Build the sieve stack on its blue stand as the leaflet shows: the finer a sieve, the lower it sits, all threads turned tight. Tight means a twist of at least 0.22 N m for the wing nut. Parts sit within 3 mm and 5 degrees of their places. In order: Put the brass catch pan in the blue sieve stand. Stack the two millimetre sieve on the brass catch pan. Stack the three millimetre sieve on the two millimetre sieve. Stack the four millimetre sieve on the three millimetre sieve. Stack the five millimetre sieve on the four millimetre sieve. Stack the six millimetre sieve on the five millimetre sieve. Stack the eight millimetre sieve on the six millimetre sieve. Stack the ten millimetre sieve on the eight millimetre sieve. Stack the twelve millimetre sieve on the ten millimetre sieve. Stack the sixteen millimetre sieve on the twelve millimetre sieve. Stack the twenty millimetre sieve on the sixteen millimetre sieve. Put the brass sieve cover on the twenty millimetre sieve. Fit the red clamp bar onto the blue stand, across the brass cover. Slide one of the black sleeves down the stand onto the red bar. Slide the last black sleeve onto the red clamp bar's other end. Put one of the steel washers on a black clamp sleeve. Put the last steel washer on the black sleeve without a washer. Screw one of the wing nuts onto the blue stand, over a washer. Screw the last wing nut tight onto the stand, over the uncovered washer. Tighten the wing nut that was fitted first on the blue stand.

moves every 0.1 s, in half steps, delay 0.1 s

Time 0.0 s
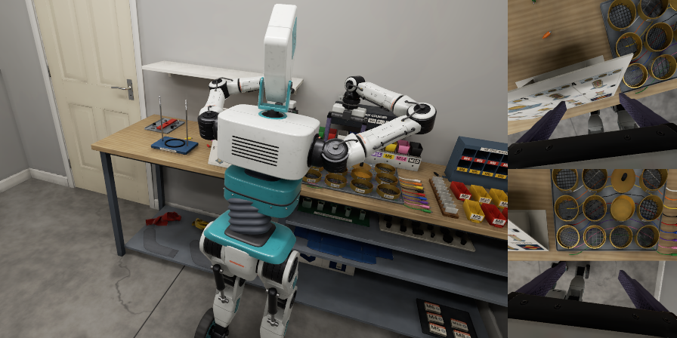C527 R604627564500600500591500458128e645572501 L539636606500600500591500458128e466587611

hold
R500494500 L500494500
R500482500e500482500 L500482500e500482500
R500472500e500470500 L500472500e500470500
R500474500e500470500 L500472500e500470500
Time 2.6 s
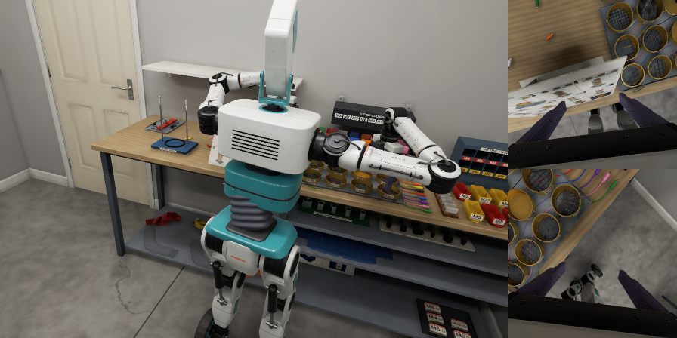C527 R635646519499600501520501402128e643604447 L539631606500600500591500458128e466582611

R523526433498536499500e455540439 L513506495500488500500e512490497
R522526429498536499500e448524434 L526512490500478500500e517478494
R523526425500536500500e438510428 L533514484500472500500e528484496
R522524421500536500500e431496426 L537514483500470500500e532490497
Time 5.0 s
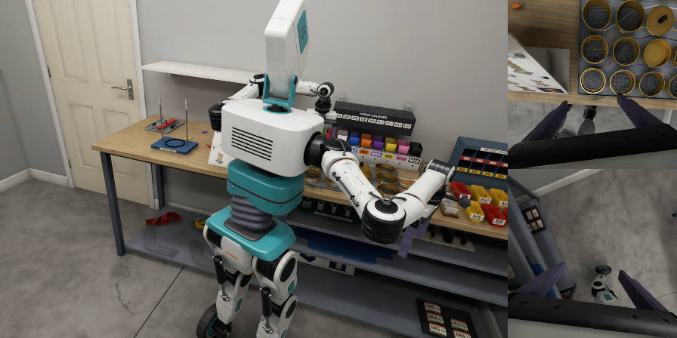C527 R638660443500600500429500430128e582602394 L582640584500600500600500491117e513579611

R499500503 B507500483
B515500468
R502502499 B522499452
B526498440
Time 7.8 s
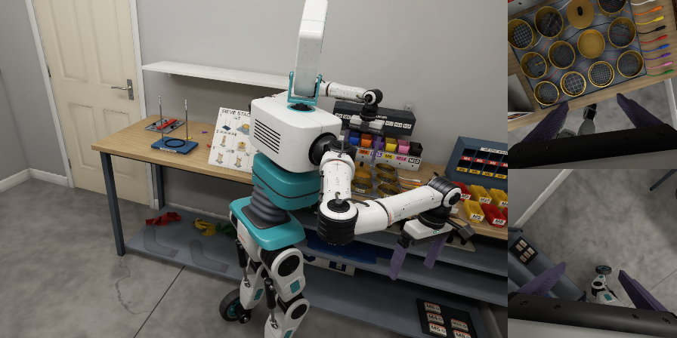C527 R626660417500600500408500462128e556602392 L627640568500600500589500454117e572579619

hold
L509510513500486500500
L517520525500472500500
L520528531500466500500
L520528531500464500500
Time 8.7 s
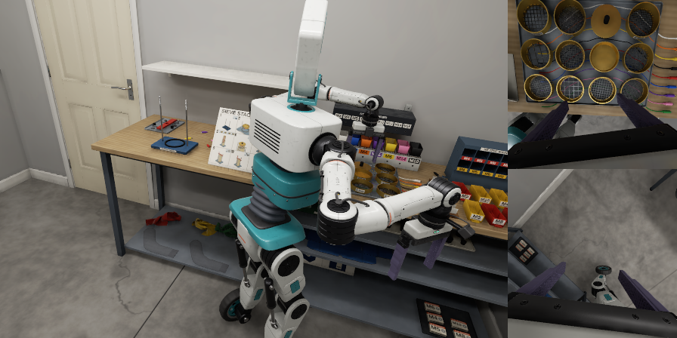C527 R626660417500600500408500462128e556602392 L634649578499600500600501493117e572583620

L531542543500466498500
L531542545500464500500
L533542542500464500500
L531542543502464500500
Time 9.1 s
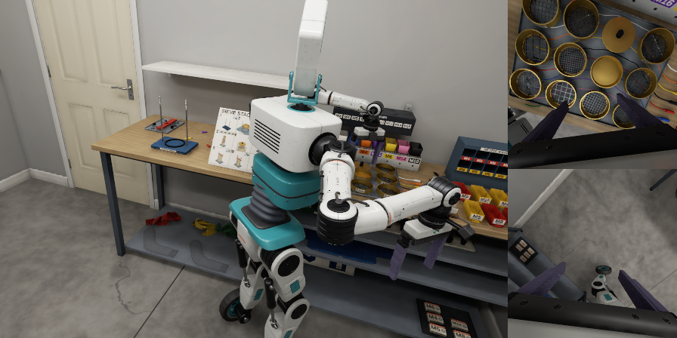C527 R626660417500600500408500462128e556602392 L641658588499600499598501521117e573588621

L529540541502464500500
L528538539500464498500
L526536538500464498500
L523534536502464500500
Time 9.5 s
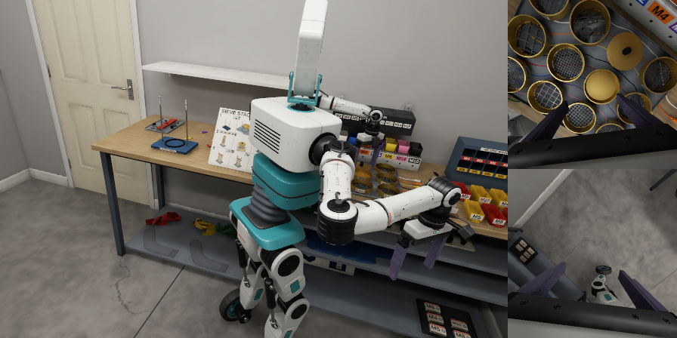C527 R626660417500600500408500462128e556602392 L647668598500600499587501550117e576594618

L523532532502466500500
L520528529500472498500
L511516516500484498500
L503504505
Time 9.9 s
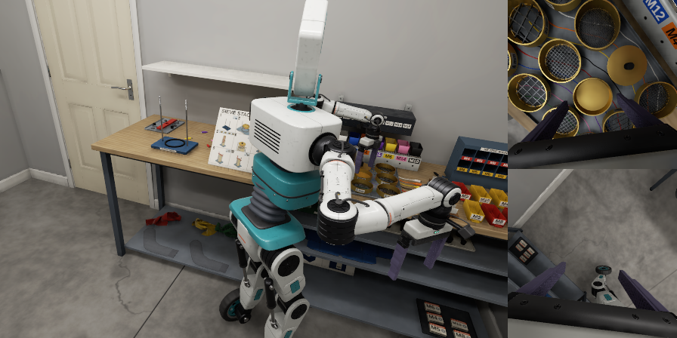C527 R626660417500600500408500462128e556602392 L651673603500600499575501566117e577598616

L500500500
hold
L500502500
L498516500
L494530501500498500500
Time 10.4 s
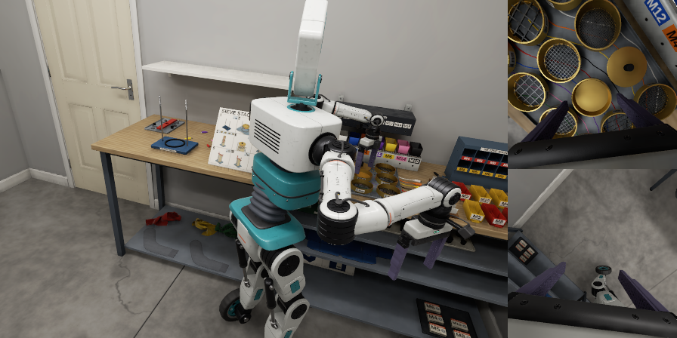C527 R626660417500600500408500462128e556602392 L651673603500600500575500567117e577598616

L494538501
L498536500
L500524500
hold
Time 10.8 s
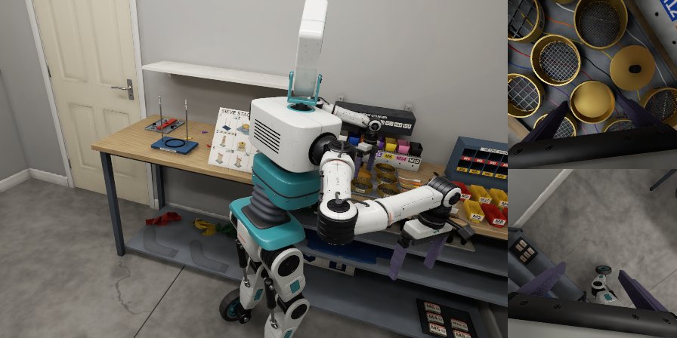C527 R626660417500600500408500462128e556602392 L650681603500600500574500567117e577602616

hold
L502498500500500500476
hold
hold
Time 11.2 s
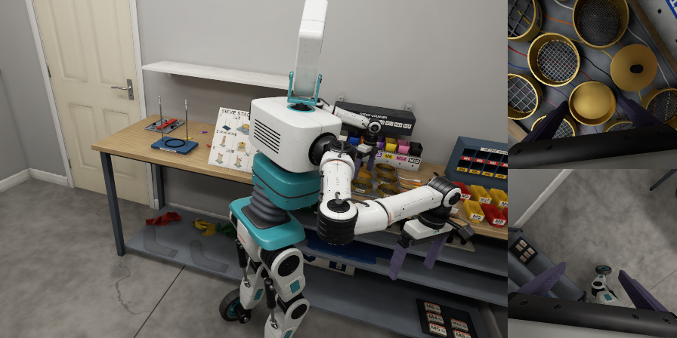C527 R626660417500600500408500462128e556602392 L651682604500600500574500567117e577602616

hold
hold
hold
L500496500
L500480500
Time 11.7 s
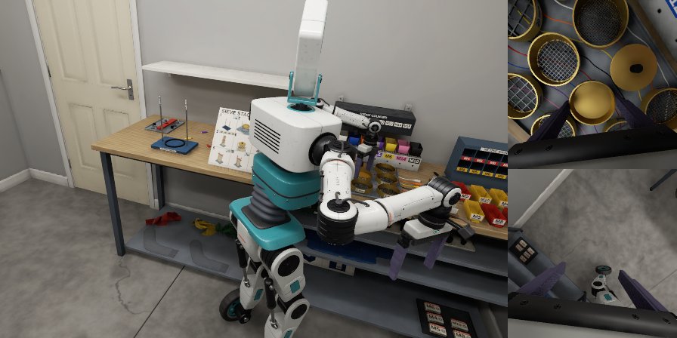C527 R626660417500600500408500462128e556602392 L651682603500600500574500567104e577602616

L498458500
L491438506500502500500
L478424514
L459424529500504502500
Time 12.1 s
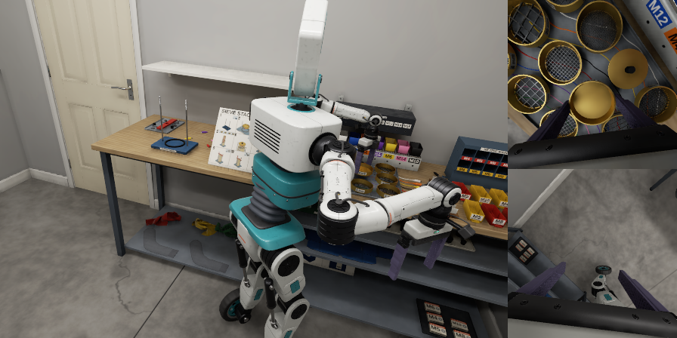C527 R626660417500600500408500462128e556602392 L649669605500600500575500567104e575595619

L441432540
L432444548500502500500
L432454548498502500500
L445466539498502502500e448474537
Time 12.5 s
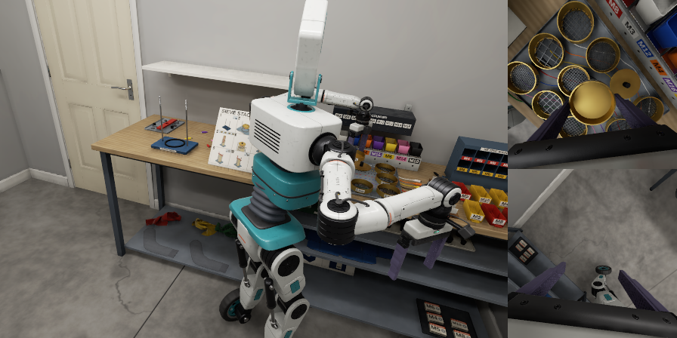C527 R626660417500600500408500462128e556602392 L637658613501600500576499565104e565590629

L460478526500502502500e464482523
L480488514500502502500
hold
hold
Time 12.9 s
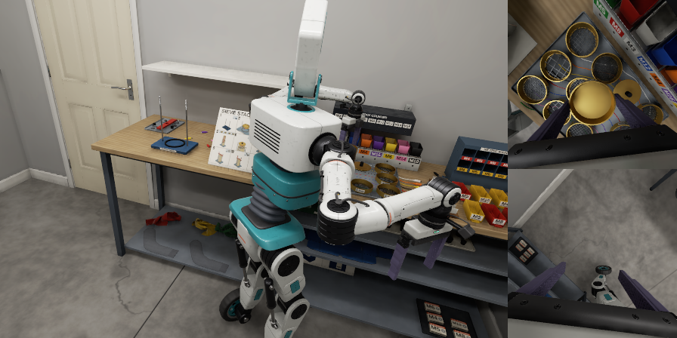C527 R626660417500600500408500462128e556602392 L629653618500600500577500564104e556586635

hold
B500500501
B500500510
B500500525
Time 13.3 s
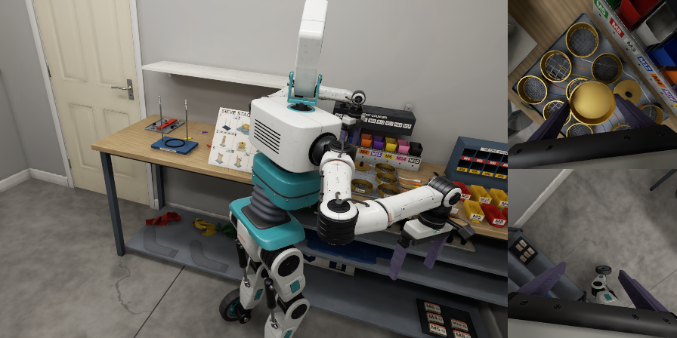C527 R626660417500600500408500461128e556602392 L629654619500600500577500564104e556586635

R500500502 L498500502 B500500542
B500500555
R500500502 B500500563
R502500502 L498500500 B500500564
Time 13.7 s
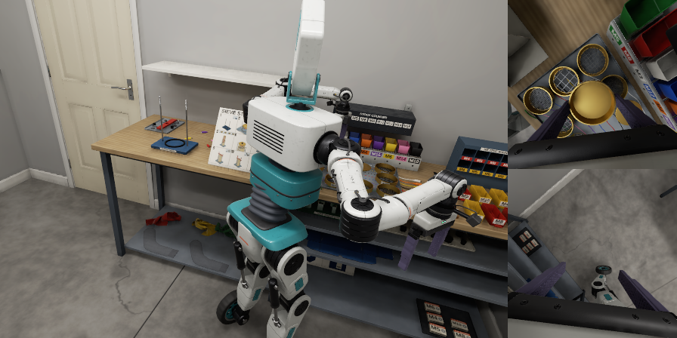C527 R639660431500600500414500449128e570602395 L614654631500600500567500574104e542586637

B500500560
B500500551
R498500498 B500500537
L502498498 B500500519
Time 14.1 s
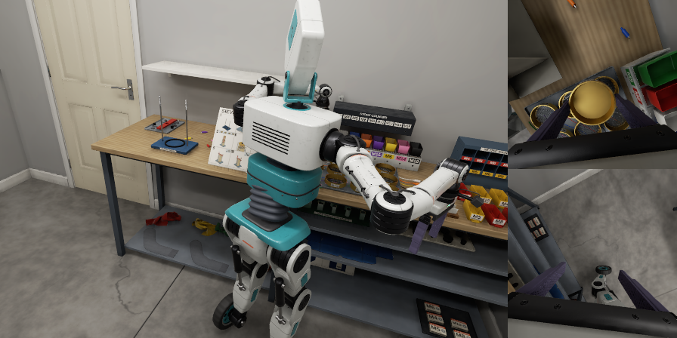C527 R652660452500600500425500434128e594601405 L591654644500600499553500585104e516586637

hold
R501500496 L504498499
hold
hold
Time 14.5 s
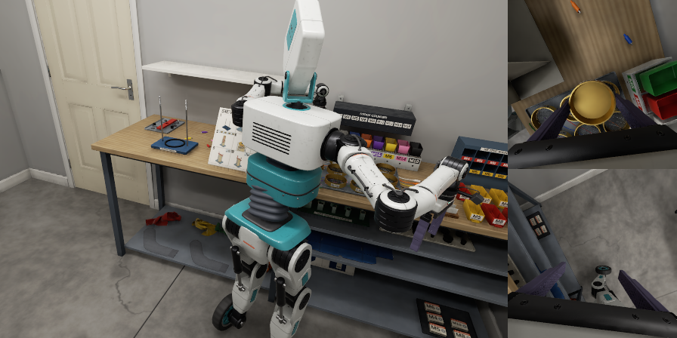C527 R652660452500600500425500434128e594601406 L590654644500600500552501585104e516586636

hold
L473496504500504500500
L444492509500510500500
L415490515500514500500
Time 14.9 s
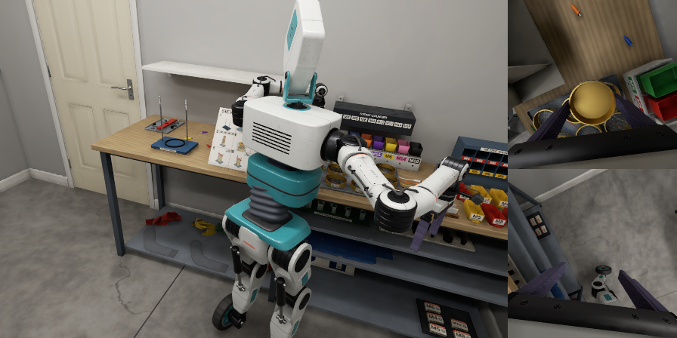C527 R652660452500600500425500434128e594602406 L585653645500600500555500583104e510586638

L399490517498518500500
L393490518498520500500
L390488519500520502500
L390488521500520502500
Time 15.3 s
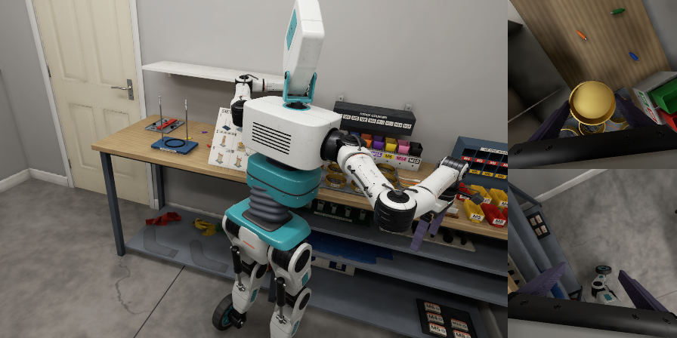C527 R652660452500600500425500434128e594602406 L565651648501600500565500576104e493587639

L390490521500522502500
L390492523500522502500
L390492523500522502500
L392494526500516502500
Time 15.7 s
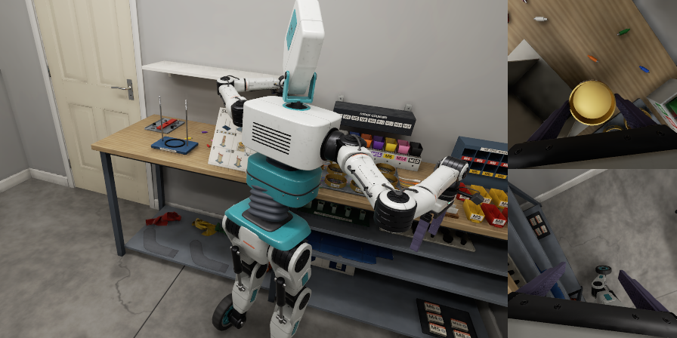C527 R652660452500600500425500434128e594602406 L538649654500600500578500562104e466590633

L392494526500512502500
L393494528
L393496530
L393498532
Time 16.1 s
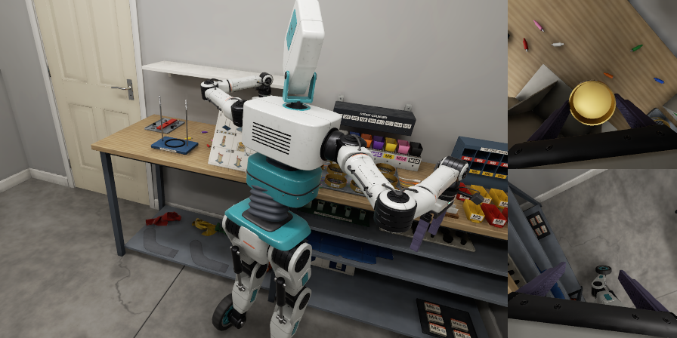C527 R652660452500600500425500434128e594602406 L517648659500600500581500558104e453593627

L394500534500500500500
L394500538
L396502538
L396504538
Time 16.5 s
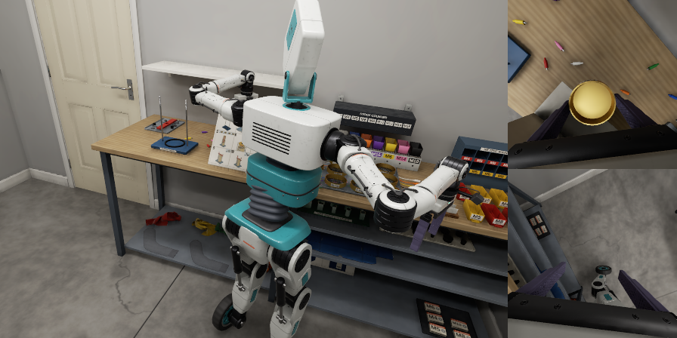C527 R652660452500600500425500434128e594602406 L494648667501600500581500558104e441596617

L394506536
Re500500502 L393508530e477516473
L393508518502502502500
L393510498
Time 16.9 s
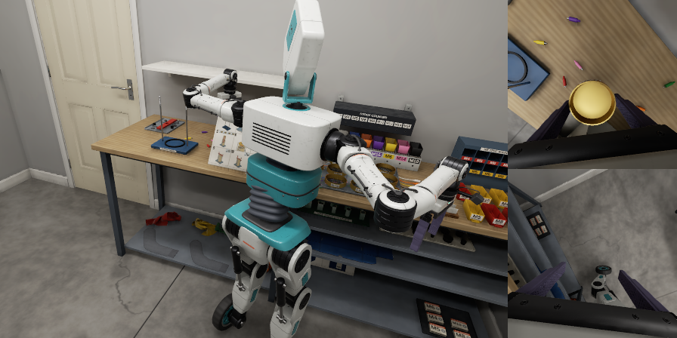C527 R652660452500600500425500434128e594602406 L470650674500600499582500558104e435599611

L394510478e467522447
L405512453500502500500e462524436
L421514431e458516420
L435514413e456494405
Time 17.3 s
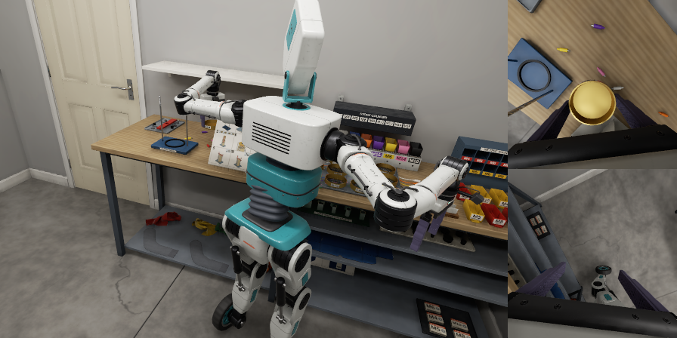C527 R652660452500600500425500434128e594601406 L449653667500600500583500556104e428603600

L448512404e460478394
L449512402498502500500e468468391
L444514408e478476392
L433520416498498500500e489494404
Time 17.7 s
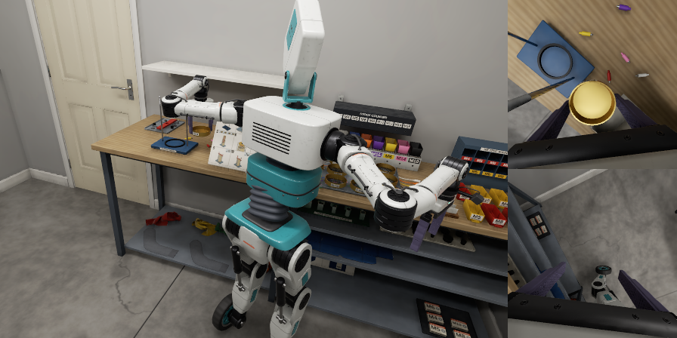C527 R652660452500600500425500434128e594601406 L436656647500600500583500556104e420600577

L423524427500496500500e496506413
L410530446500492500500e501510436
L402532465498490500500e501508462
L397534486498488502500e501504490
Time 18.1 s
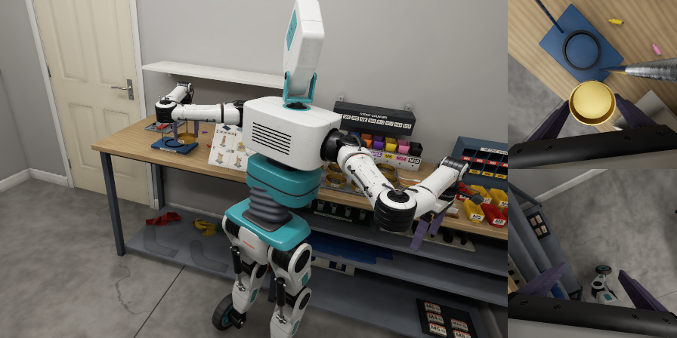C527 R652660452500600500425500434128e594601406 L418661632501600501581499559104e418601558

L397534504500488502500e500510512
L405534528500488502500e500510542
Re500504500 L423534550500490502500
L462522576
